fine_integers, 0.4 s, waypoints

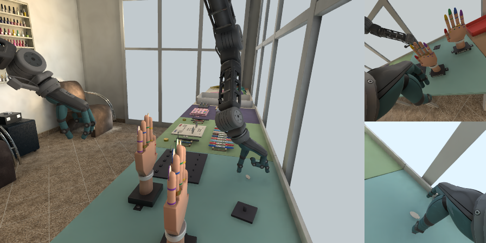R -144 -382 39, 0 0 -100, -66 -75 0, 56, tips 20 3 127, 17 106 123, 6 42 71, -10 39 64. L 150 122 204, -1 -2 -100, 49 87 -2, 24, tips 15 -27 124, 24 -67 125, 6 -67 125, -10 -40 66. Camera -503 283 425, 72 -63 -28, -66 -75 2
-14379,-38238,3913,-29381,11066,-67,5565,2036,309,12674,1700,10593,12344,646,4155,7098,-982,3898,6375,15026,12205,20357,-7897,-30400,319,2442,1453,-2734,12445,2430,-6677,12525,610,-6674,12495,-991,-4048,6610

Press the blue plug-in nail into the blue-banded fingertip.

-14377,-38238,3912,-29380,11066,-67,7198,1539,-1194,12282,1557,10555,12328,628,4381,7423,-983,3969,6548,14969,12227,20351,-7953,-30399,269,2533,1469,-2765,12442,2491,-6705,12540,562,-6743,12507,-993,-4059,6526
